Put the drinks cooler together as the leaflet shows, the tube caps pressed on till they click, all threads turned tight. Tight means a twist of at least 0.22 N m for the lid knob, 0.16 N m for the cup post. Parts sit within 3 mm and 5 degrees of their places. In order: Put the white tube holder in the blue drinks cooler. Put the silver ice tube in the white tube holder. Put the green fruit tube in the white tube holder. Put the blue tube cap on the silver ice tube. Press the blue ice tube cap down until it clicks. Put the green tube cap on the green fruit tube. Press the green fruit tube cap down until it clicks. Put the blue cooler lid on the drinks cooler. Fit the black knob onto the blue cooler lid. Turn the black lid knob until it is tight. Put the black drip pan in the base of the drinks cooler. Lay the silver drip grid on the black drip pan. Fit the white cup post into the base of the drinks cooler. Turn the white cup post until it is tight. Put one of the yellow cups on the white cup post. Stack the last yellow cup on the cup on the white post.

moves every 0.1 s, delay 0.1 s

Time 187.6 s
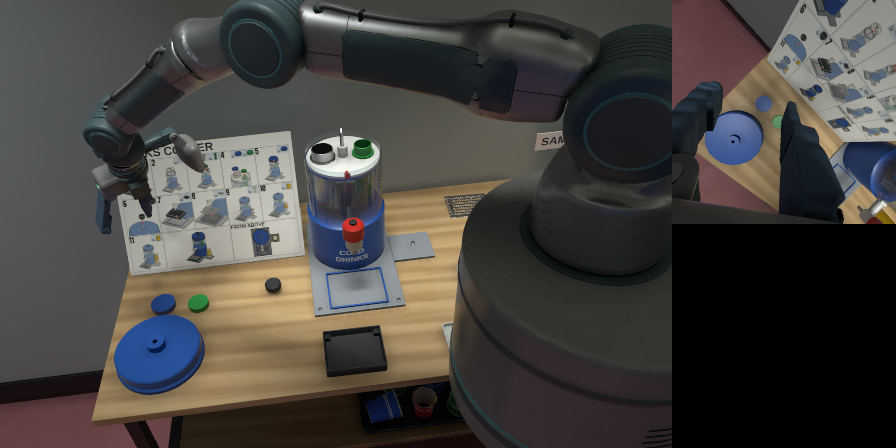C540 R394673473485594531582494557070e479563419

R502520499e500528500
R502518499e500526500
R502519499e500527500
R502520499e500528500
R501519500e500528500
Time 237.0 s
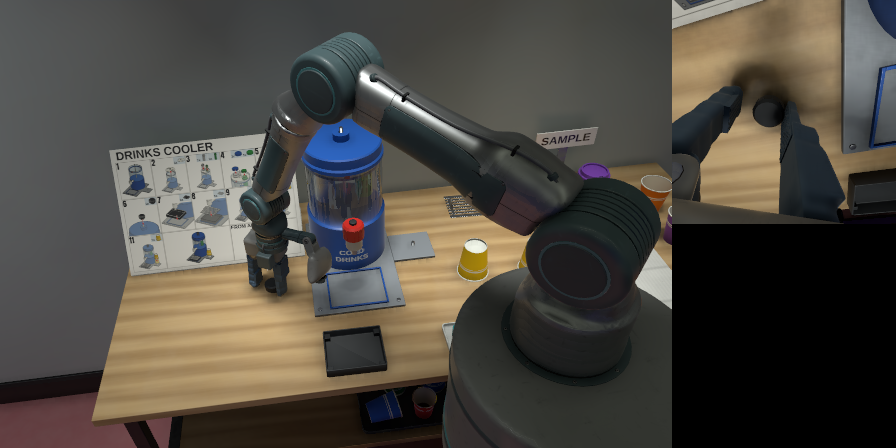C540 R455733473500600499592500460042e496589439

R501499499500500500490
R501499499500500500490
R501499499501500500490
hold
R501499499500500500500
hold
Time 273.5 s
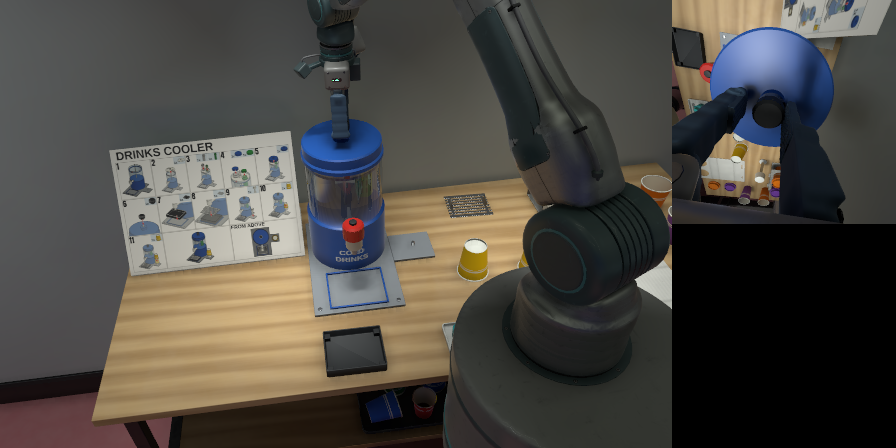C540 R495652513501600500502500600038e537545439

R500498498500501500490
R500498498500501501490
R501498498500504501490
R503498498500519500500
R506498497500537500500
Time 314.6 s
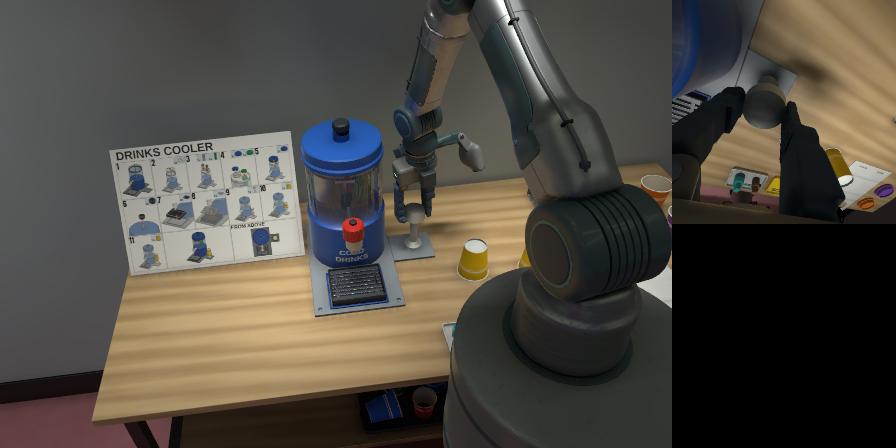C540 R540708506510599503596490528048e547561458

R500499489500547500500
R498499487500560501500
R496499487500562501500
R493499488500562501500
R491499490500562501500
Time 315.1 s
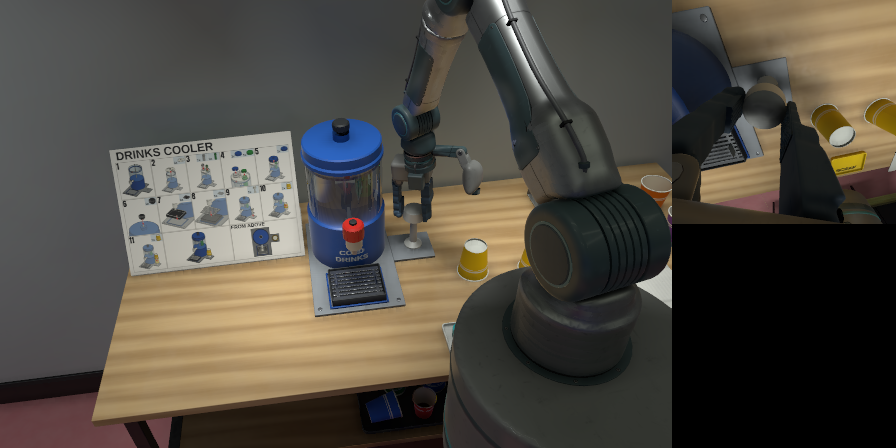C540 R539708501510599496588489455048e547561458

R490499492500562501500
R489499494500562501500
R489499497500562501500
R489499499501561501500
R491499501501553501500
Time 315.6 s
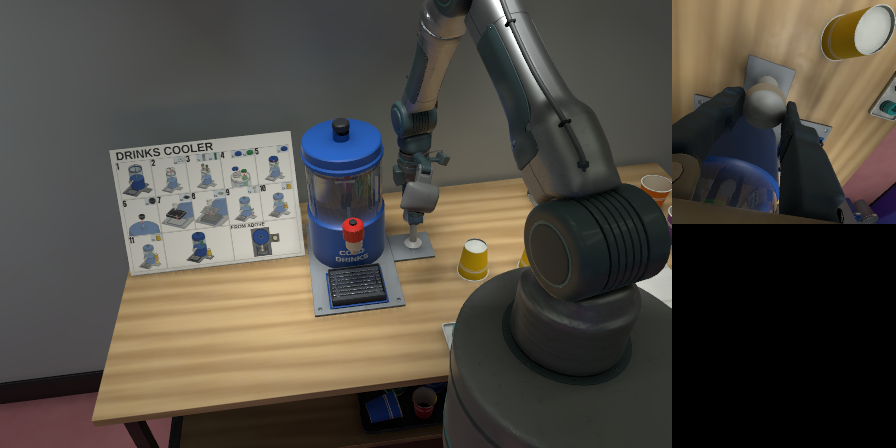C540 R533708499502599489502489401048e547562459

R494499501501542501510
R498499499501525501509
R500499498
hold
R500499500500498500500
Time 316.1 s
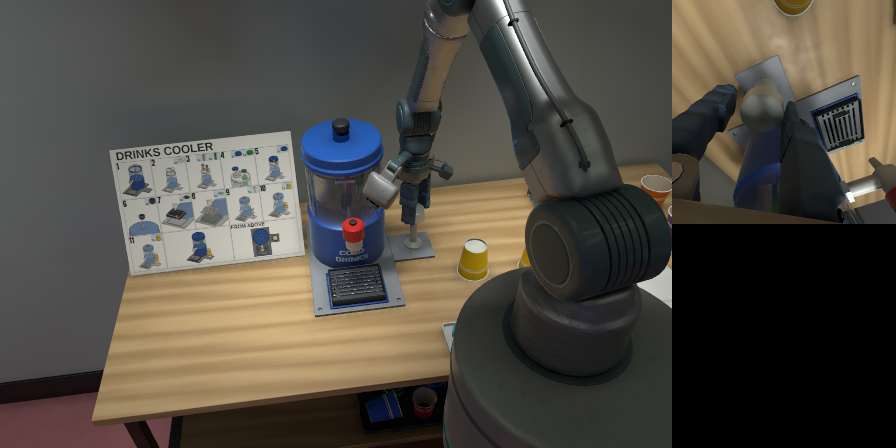C540 R530708499495599491444490418057e548562459

R501499497500489500500
R503499494500477500500
R507499492500461500500
R512498494500450500500
R514498498500444499500
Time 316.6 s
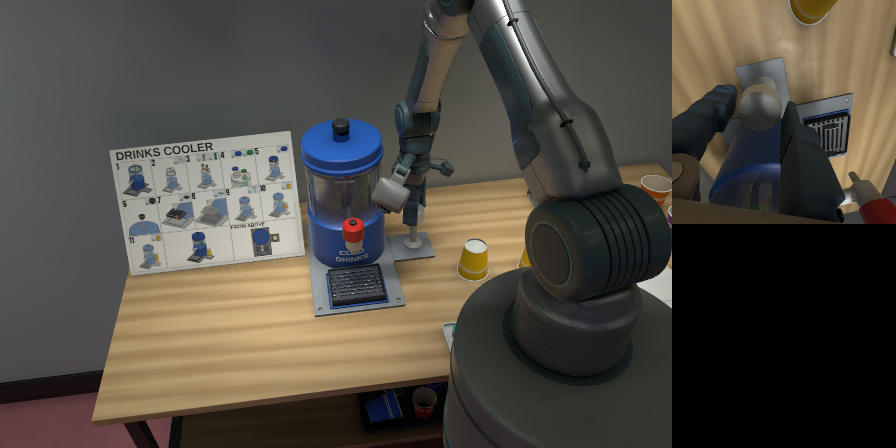C540 R532709498498599490471489405057e547561459

R514499501501443499500
R513499504501443499500
R513499505500443499500
R511498508500443499500
R509499509500443499500
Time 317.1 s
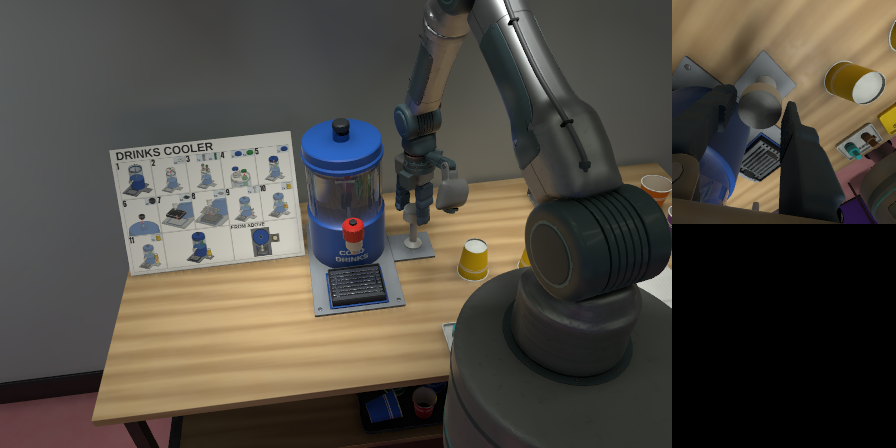C540 R538708499507599493564490424057e547561458

R507499511500444500500
R504499512500445500500
R500499511501452500500
R497499508501463499460
R497499503501479499460
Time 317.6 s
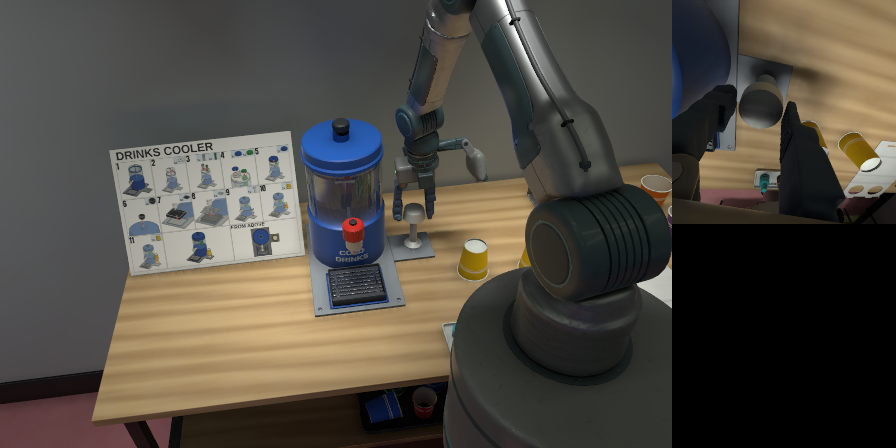C540 R541709505510600501599490509057e548561459

R498498501501492500460
R500498499501499500460
R500498498500504500490
R500498494500525501490
R500498489500547501490
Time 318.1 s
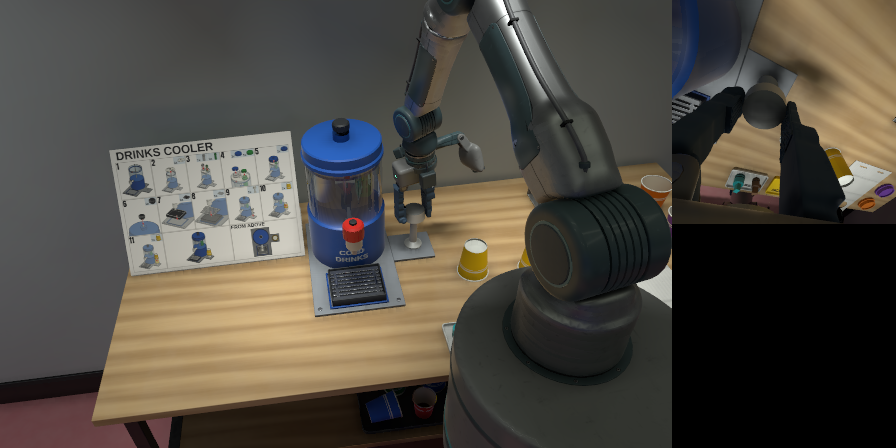C540 R540709506510599503596489526048e547561458

R498499487500560501500
R495499487500562501500
R493499489500562501500
R491498490500562501500
R490498493500563501500
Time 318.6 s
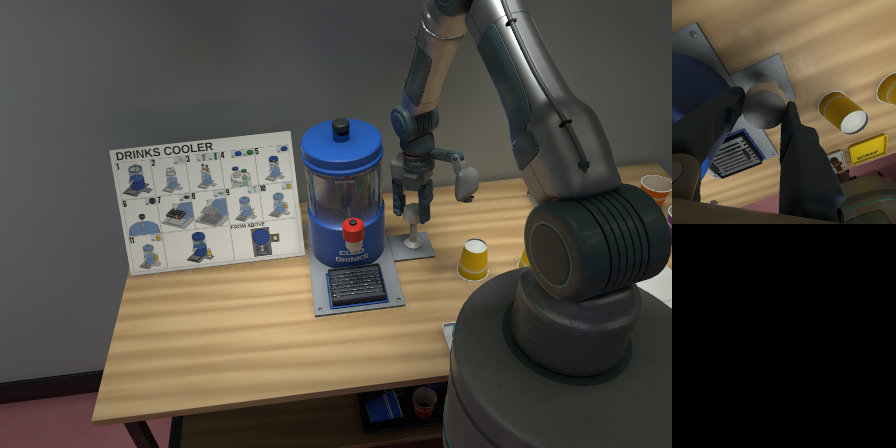C540 R538709500509599494577489437048e546561458

R489498495500563501500
R489499497501562501500
R490498499501561501500
R492498501501553501500
R495498501501542501500
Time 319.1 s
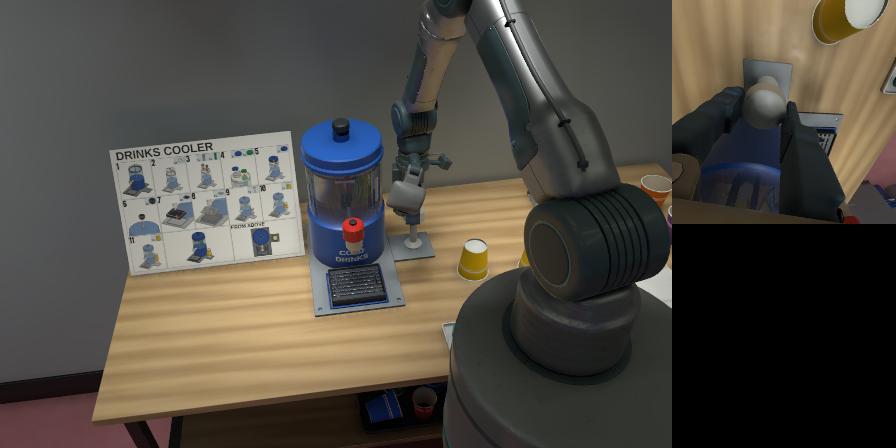C540 R532709499500599489481489402048e547562459

R498498499501525501500
hold
hold
hold
R502498496500501499510
R502498496500501499509
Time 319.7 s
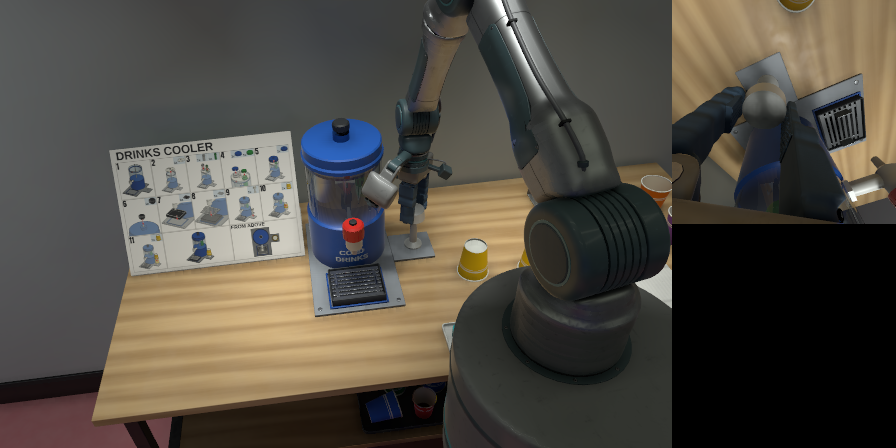C540 R530709500494599491445489417048e547562459

hold
R501499499500500500500
R501500499500494500500
R502499496500483500500
R505498493500469500500
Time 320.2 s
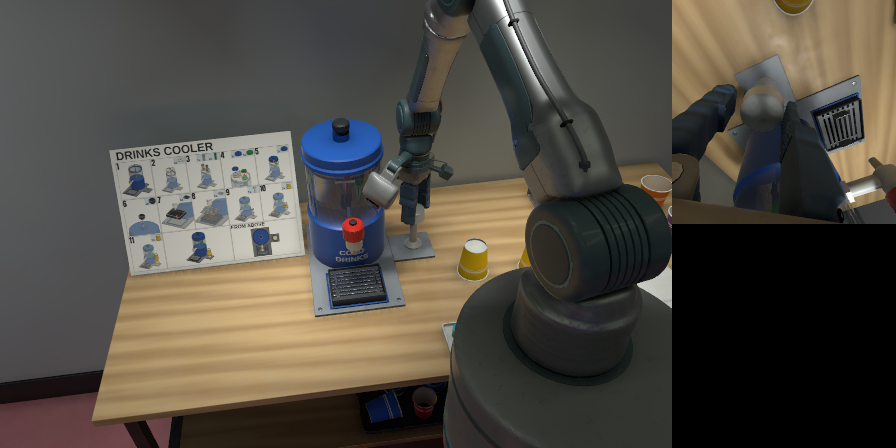C540 R530709499495599491446489416057e548562459

R510499493500455500500
R513499496500446499500
R514499499500443499500
R513498502500443499500
R513499504500444500500
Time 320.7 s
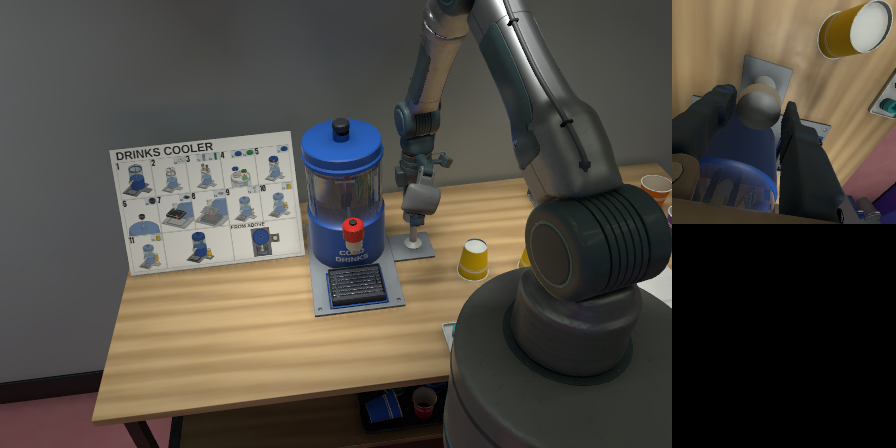C540 R535709497503599490520489403057e547561458

R512499507501444500500
R511499509501443499500
R508498511501443499500
R505498512500443499500
R502499511500448499500
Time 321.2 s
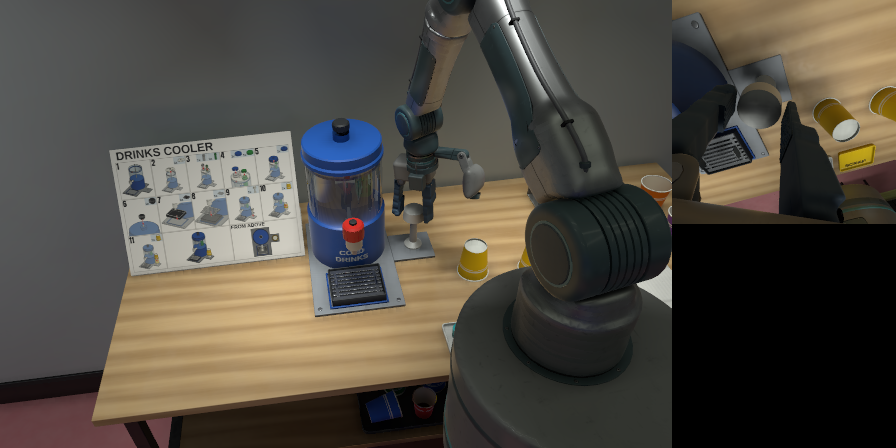C540 R541709501510599497593490464057e548561458

R498499509501457500500
R497499505501471500460
R498499502501486500460
R499499500500496500460
R500499499500500500460
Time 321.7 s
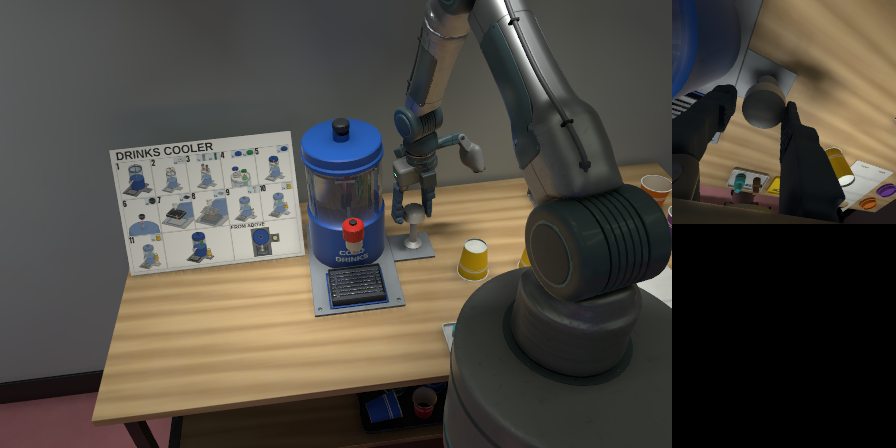C540 R540709506510599504596490527051e547561458

R500499499500501500490
R500499499500501500490
R500499497500513500490
R500499492500536500500
R499499488500555500500
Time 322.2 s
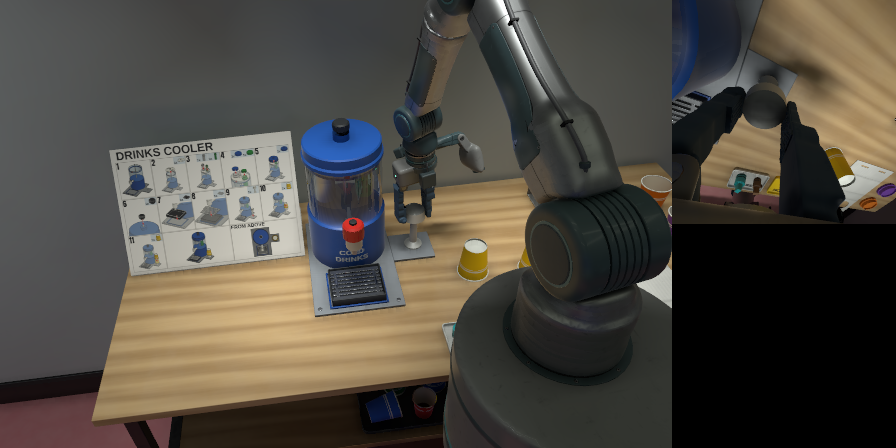C540 R540709505510599503597490522047e547561458

R497499487500562500500
R495499488500562501500
R493499489500562501500
R491499491500563501500
R490499493500563501500
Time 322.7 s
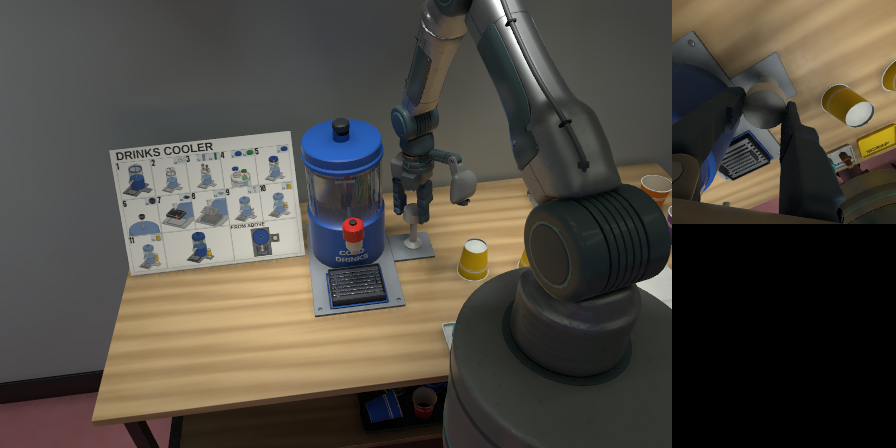C540 R538709500509599493570489429047e547561458

R489499496500563501500
R489499498500563501500
R491499500501558501500
R493499501501548501500
R496499500501533501510
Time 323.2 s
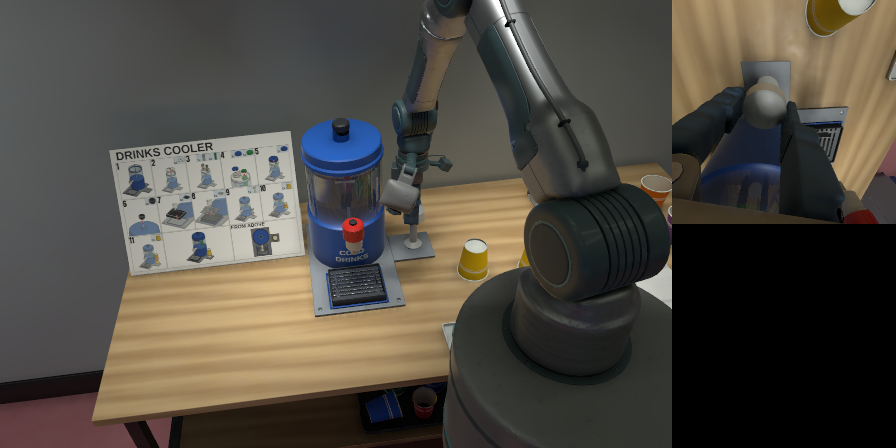C540 R531709499499599489472489405047e547562459

R499499498500517500500
R502499497500506500500
hold
R501499498501494500500
R501499495500483500500
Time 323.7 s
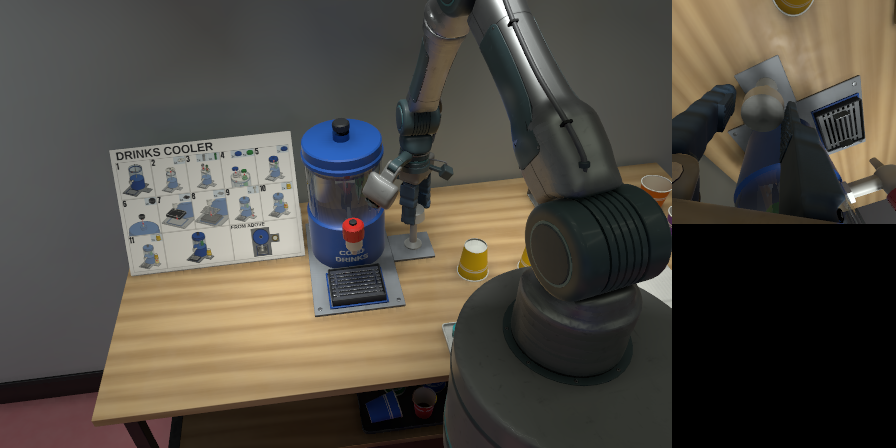C540 R531709499495599491444489418058e548562459

R505499493500469500500
R510498494500455500500
R513498496500446500500
R514499499500443499500
R514499502500443499500
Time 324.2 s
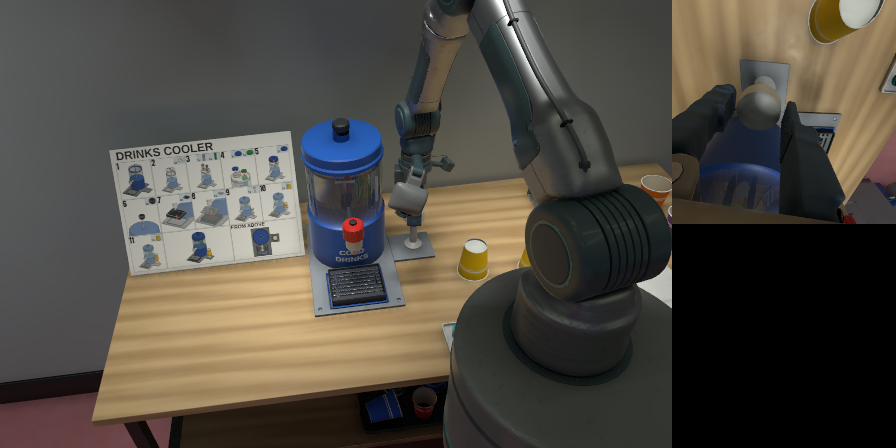C540 R534709497500599489500489401058e547561459

R513499504501444499500
R511498507501444500500
R510499509500443499500
R508499511500443499500
R506499512500443499500
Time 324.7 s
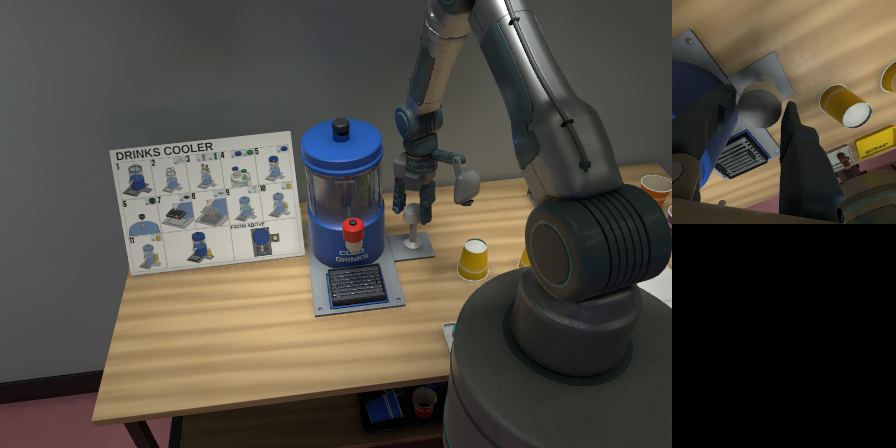C540 R540709500509599495584490446058e548561458

R502498511501448500500
R498499509501457500500
R497499505501471500460
R498499502500486499460
R499498500500496500460
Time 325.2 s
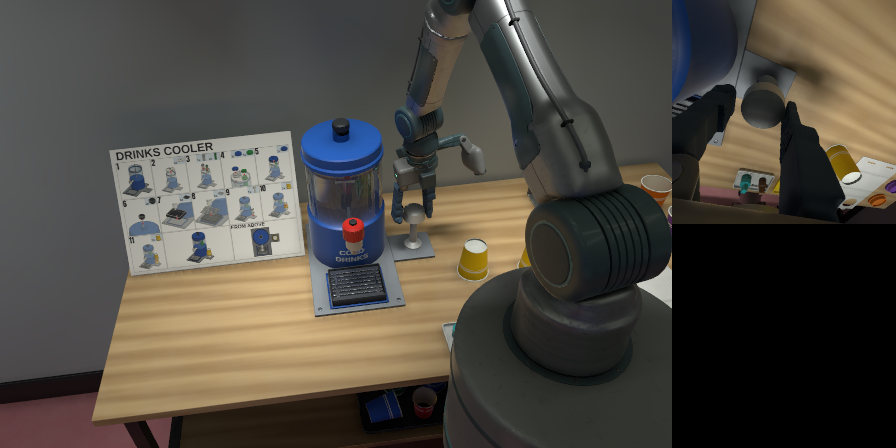C540 R540709505510599503596490524058e548561459

hold
R500499499501501500490
R500499499501501500490
R500499497500513501490
R500499492500536501500
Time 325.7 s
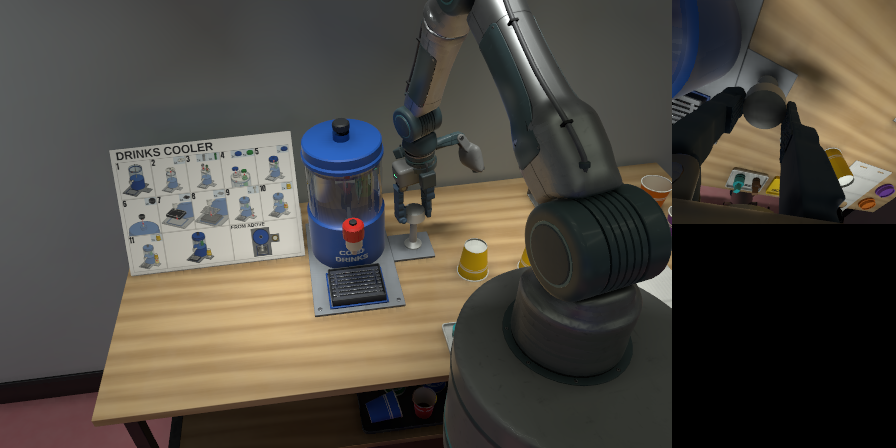C540 R540709506510599504596489527047e547561458

R499499488500555501500
R497499487500562501500
R495499488500562501500
R493499489500563501500
R491499491500563501500
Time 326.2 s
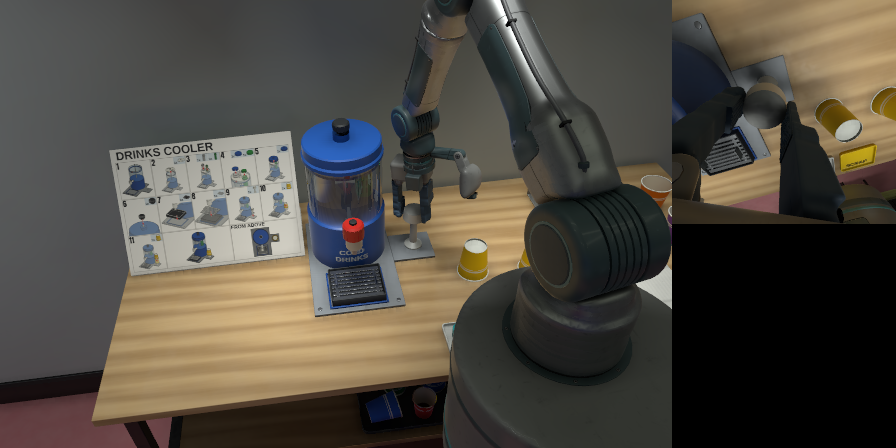C540 R539709501510599495583489446047e547561458

R490499493500563501500
R489499496500563501500
R489499498501563501500
R491499500501558501500
R493499501501549501500
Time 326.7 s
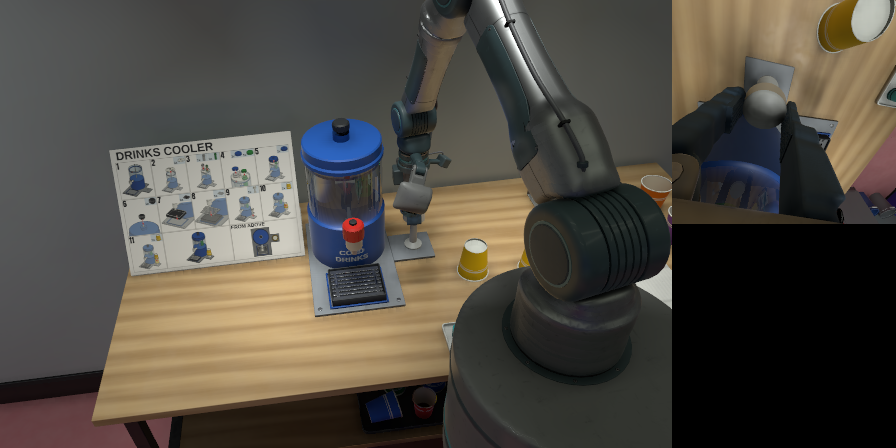C540 R532709499501599489491489401047e547562459

R496499500501534501500
R499499498500517501500
hold
R502499496
R502499496500501500500
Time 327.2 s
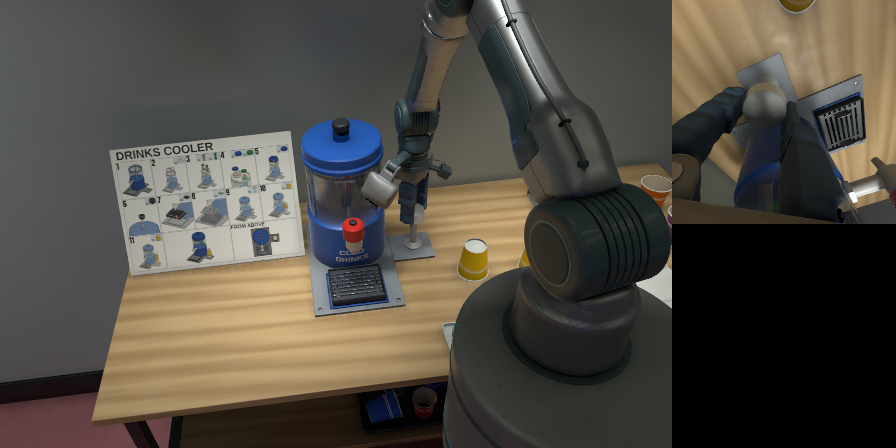C540 R530709500495599491445490417047e547562459

hold
hold
R502499496500501500510
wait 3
R501499499500498500500
R501499497500489500500
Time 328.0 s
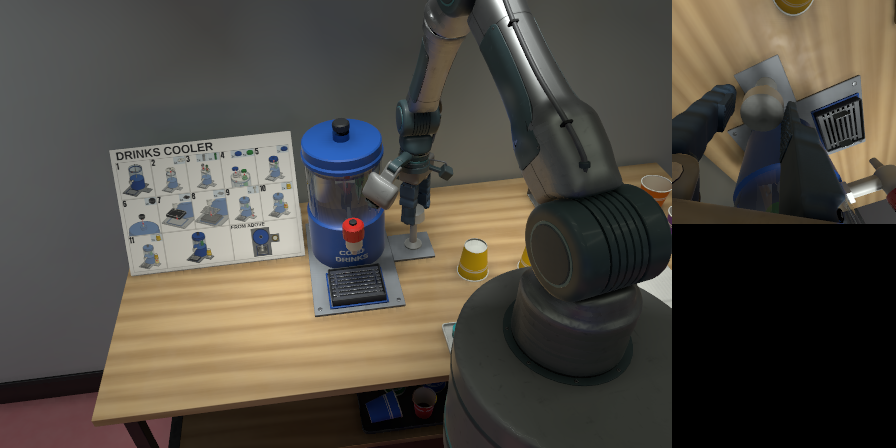C540 R530709499495599491445490417057e547562459

R503499494500477500500
R507499493500462500500
R512499494500450500500
R514498497500444500500
R514498500501443499500
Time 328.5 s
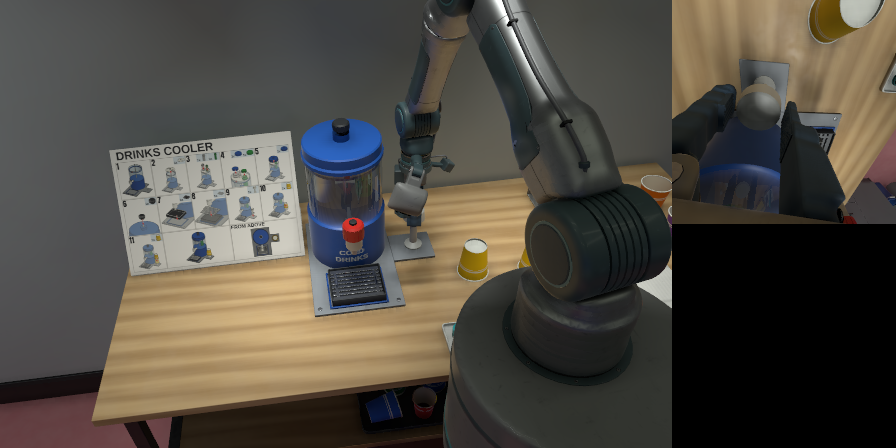C540 R534709497500599489500489401057e547562459

R513499504501443499500
R512499506500443499500
R511499508500443499500
R509498510500444499500
R507498511501444500500
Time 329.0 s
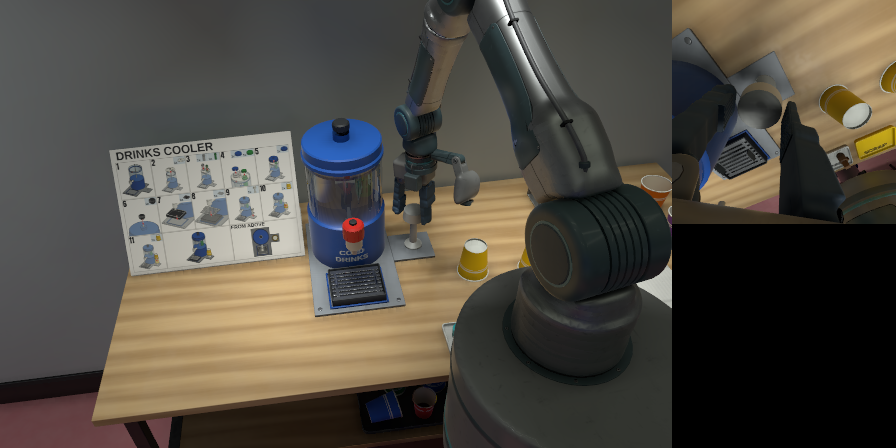C540 R540709500509599495584490447057e547561459

R504499512501445500500
R501499510501452499500
R497499508501462499460
R497499504500478500460
R498499501500492500460
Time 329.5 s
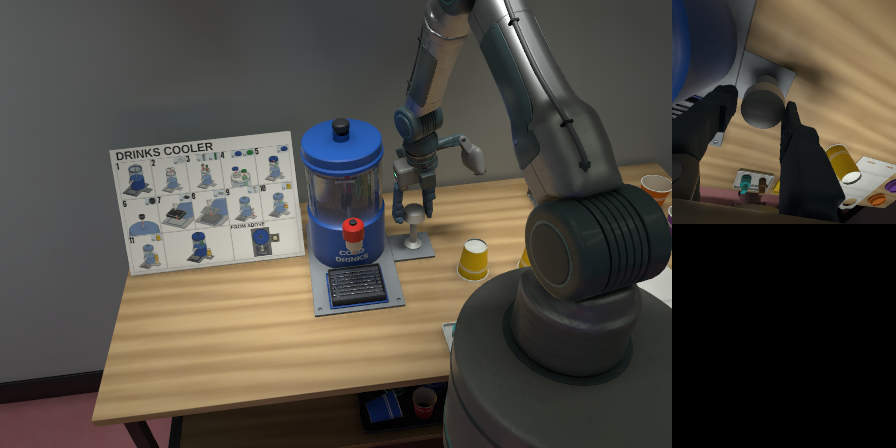C540 R540709506510599503596490525049e547561458

R500499499500500500490
R500499498500505500490
R500499493500525500490
R500499489500547500500
R498499487500559500500
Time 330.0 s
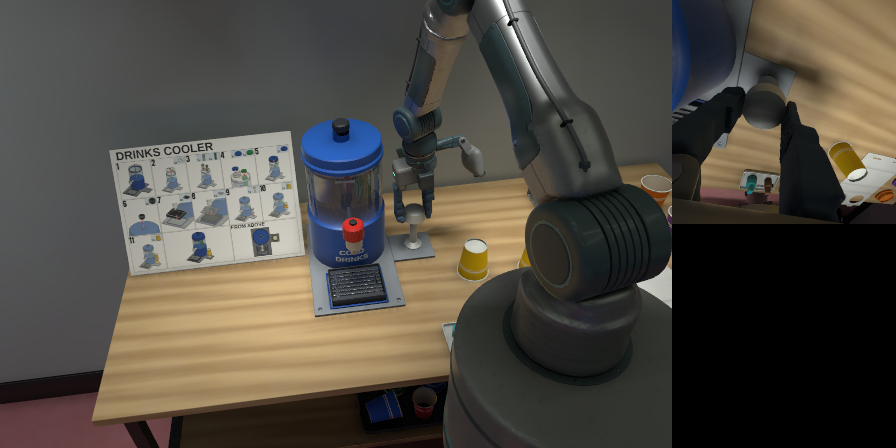C540 R540709504511599501599489506048e547561458

R496499487500562501500
R493499488500562501500
R492499490500562501500
R490499492500562501500
R489499494500563501500
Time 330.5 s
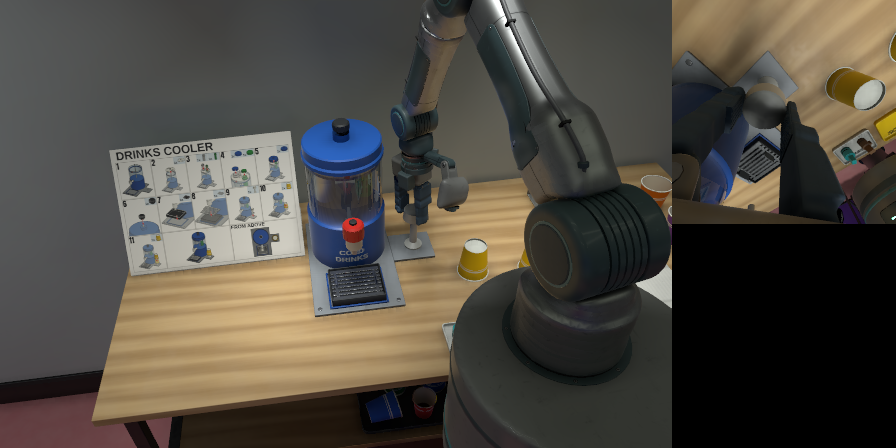C540 R537709499507599492553489416048e546562459

R489499497500563502500
R489499499500561502500
R491499501501553501500
R494499501500542501510
R498499499500524501509
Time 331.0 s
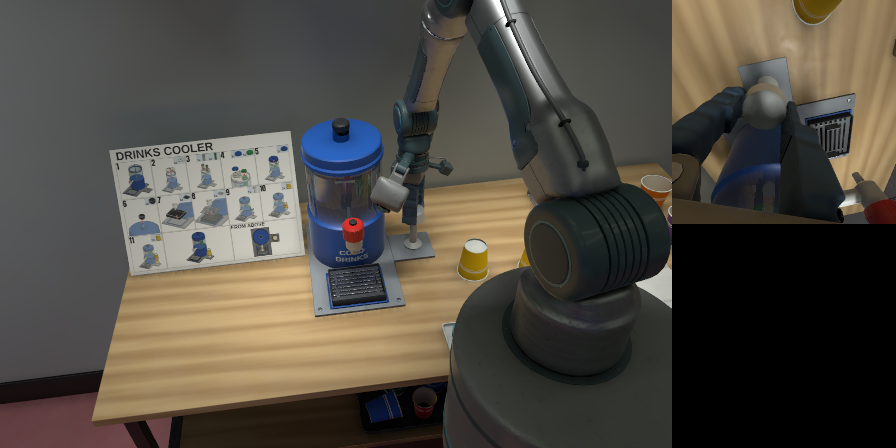C540 R531709499497599490457490410048e547562459

hold
R502499497500502500500
R500499499501499500500
R501499497501489500500
R503499493500476500500
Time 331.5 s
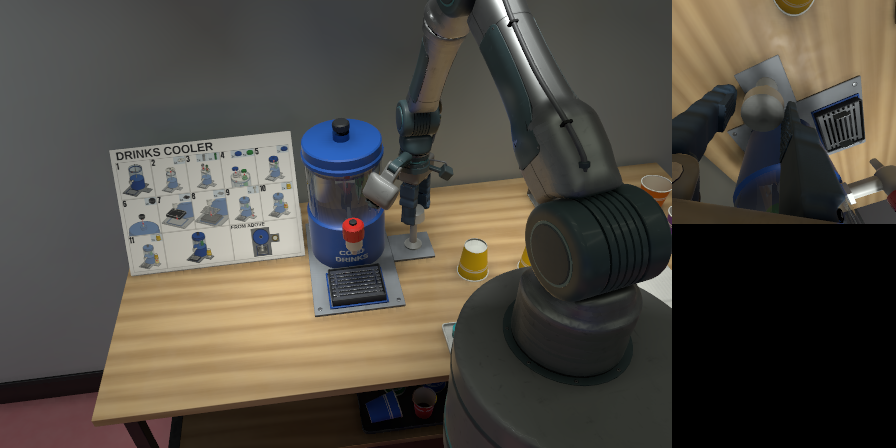C540 R530709499495599491449490415057e547562459

R507498493500461500500
R511499495500450500500
R514499498500444500500
R515499500500443499500
R514498503501443499500
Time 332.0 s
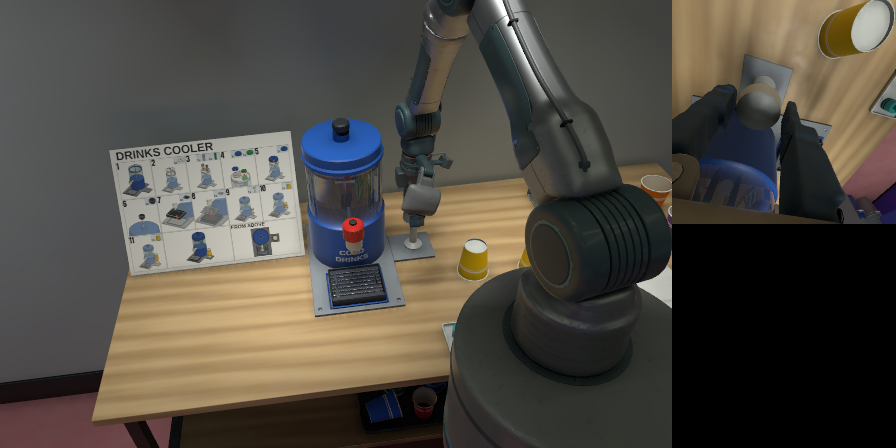C540 R535709497502599490520489403057e547562459

R512498506501444499500
R511499508500444499500
R509499510500443499500
R506499512500443499500
R504498512501445500500
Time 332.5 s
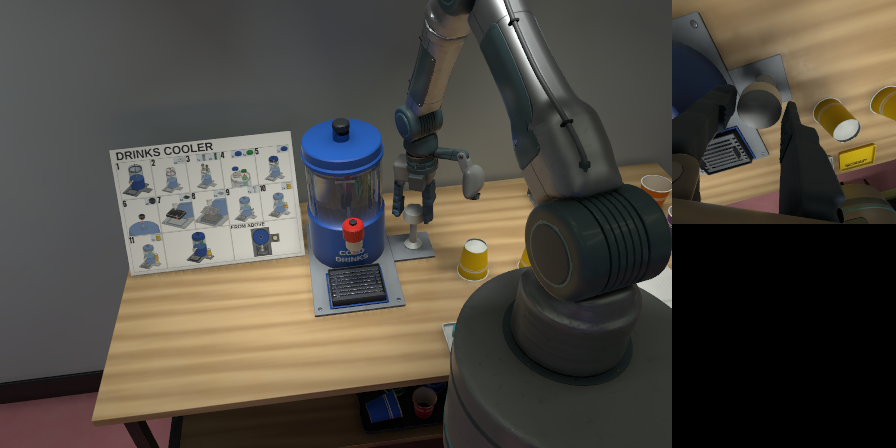C540 R541709501510599497593490464057e548561459

R500499510501452500500
R497499507501463500460
R497499504501478499460
R499499501500492500460
R500499499500499500460
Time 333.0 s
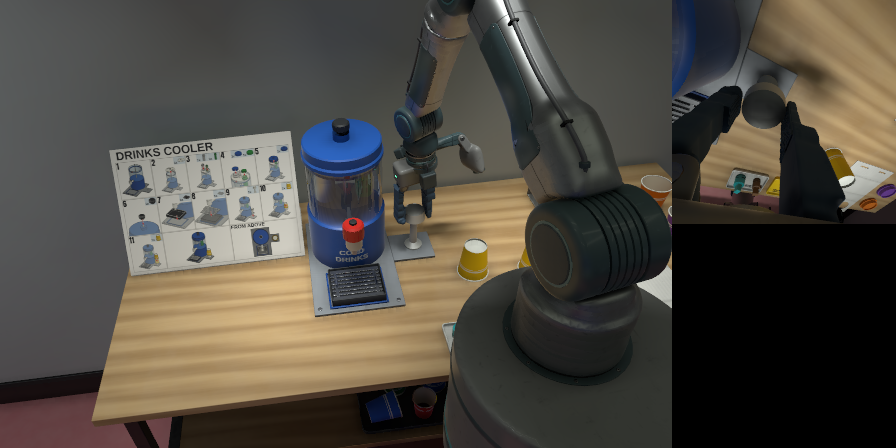C540 R540709506510599504595489528049e547561459

R500499498500505500490
R500499494500525500490
R500499489500547500490
R498499487500560500500
R496499487500562501500
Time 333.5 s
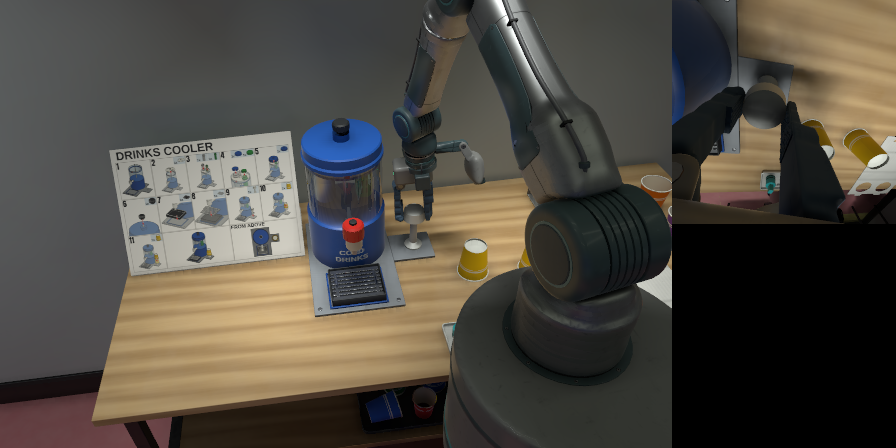C540 R540709503511599499598489486048e547561459

R493499489500562501500
R492499490500562501500
R490499493500563501500
R489499495500563501500
R489499497500563501500
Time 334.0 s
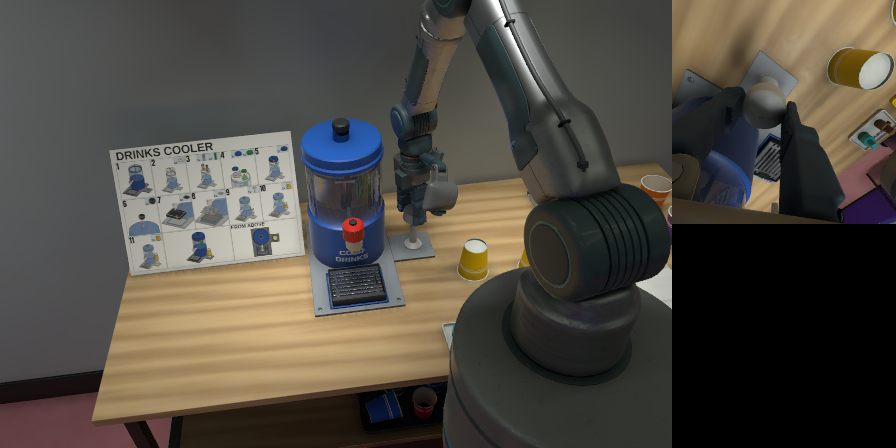C540 R535709499505599490533489406048e546562459

R490499499500561501500
R492499501501553501500
R495499501501542501500
R498499499501525501500
hold
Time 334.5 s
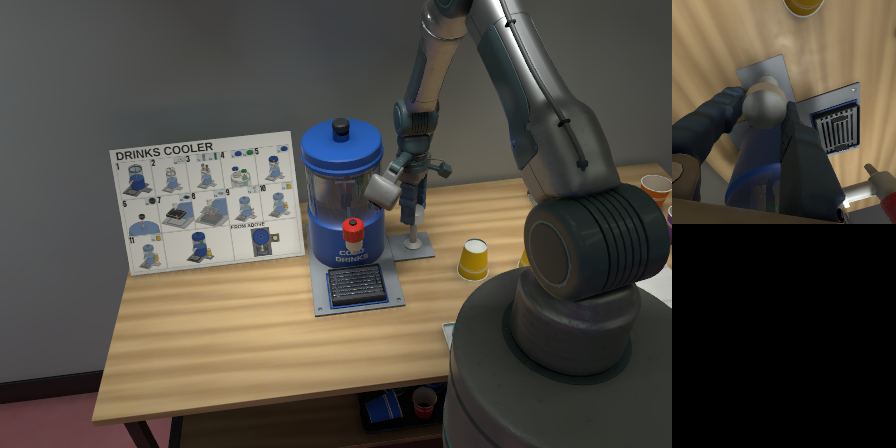C540 R530709500496599490448489415048e547562459

hold
hold
R503499496500500500510
R503499496500500500509
hold
hold
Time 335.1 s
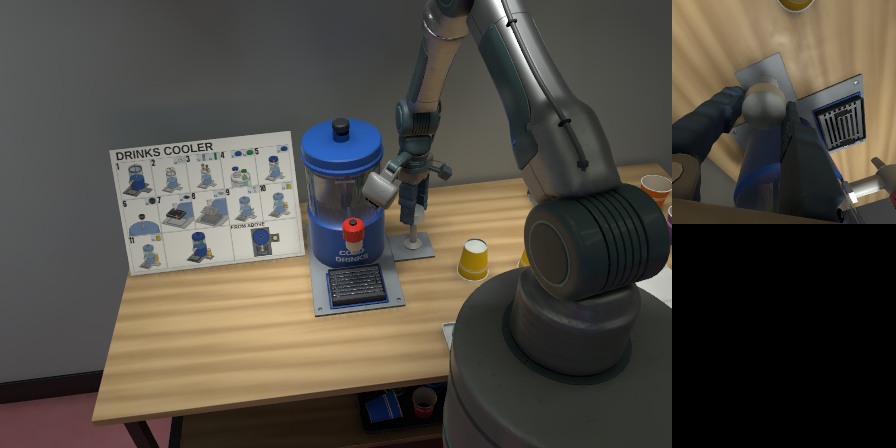C540 R530709499494599491445489417055e547562459

hold
hold
R500499498500494499500
R502498495500484499500
R505498493500469500500
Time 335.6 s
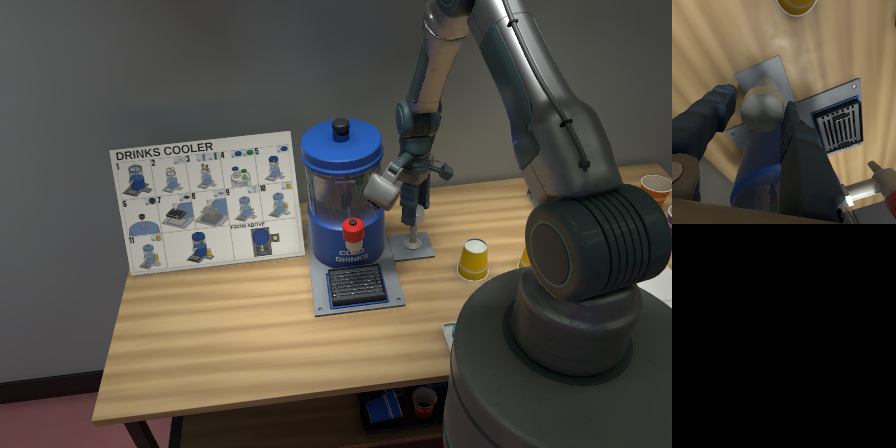C540 R531709499496599491449490414057e547562459

R509499493500455500500
R513499496500447500500
R514499499500444500500
R514498502500443499500
R513499504501443499500
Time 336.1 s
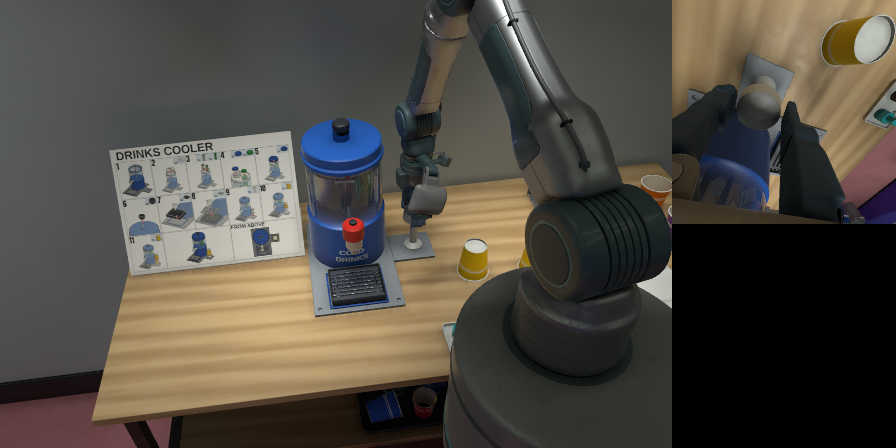C540 R536709497503599490529489405057e547562459

R511499507501443499500
R510499509500443499500
R508498511500443499500
R506498512500444500500
R502499511501449500500
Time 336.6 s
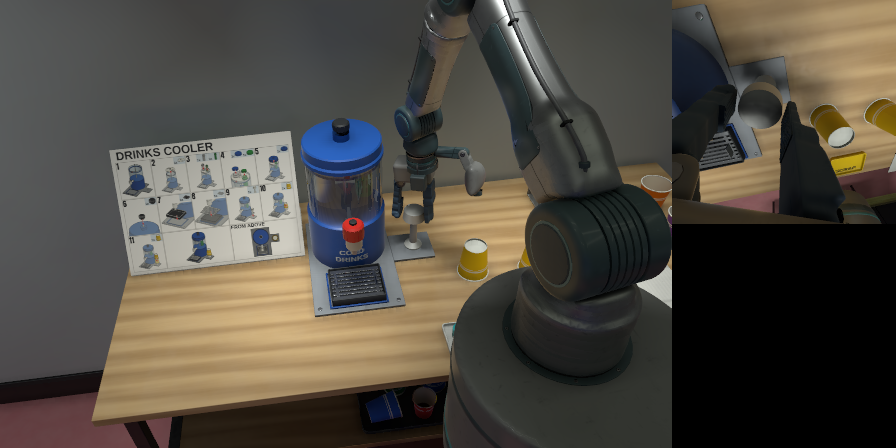C540 R541709502510599498596490474057e547561459

R498499509501457500500
R497499505501470499460
R498499502501485499460
R499499500500496500460
hold
